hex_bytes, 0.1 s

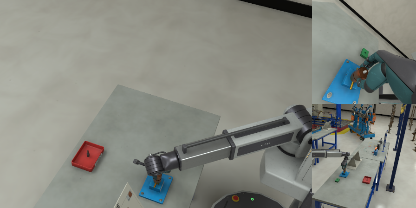R 126 1449 1031, -2 100 0, 47 1 88, 31, tips 15 24 122, 24 70 123, 6 70 123, -8 29 64, -17 31 56. Camera 2378, 6 70 72, 100 -8 0

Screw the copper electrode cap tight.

7FB8018007FF80188DAB97FF7E4807806819807800813806800800800800800800
